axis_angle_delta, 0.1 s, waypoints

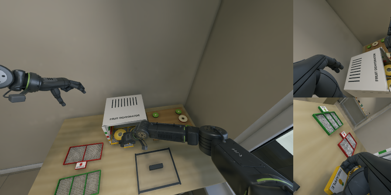R 432 101 73, 19 3 -98, -13 99 1, 52, tips 13 6 105, 20 71 106, 5 71 106, -9 36 47, -18 35 42. L 482 297 422, 14 -15 -98, -68 70 -21, 77, tips 13 6 104, 20 -84 105, 5 -84 105, -8 -33 55, -18 -33 50. Base. Camera 138 -1 718, 74 -3 -67, -4 -100 0

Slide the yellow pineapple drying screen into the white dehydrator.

right position: 2.5 0.4 0.1; rotation: -0.63 -0.73 -0.27 1.1; gripper: 3.7; thumb: 0.1 3.3 -0.7; index: -0.1 -1.7 -0.2; middle: 0.0 -1.9 -0.6; ring: 0.0 -0.1 0.1; little: 0.1 -0.1 0.1
left position: 0.0 0.0 0.0; gripper: 7.8; thumb: 0.0 0.1 0.0; index: 0.0 -0.1 0.0; middle: 0.0 0.0 0.0; ring: 0.0 0.0 -0.1; little: 0.0 0.0 0.0
base: 0.0 0.0 0.1
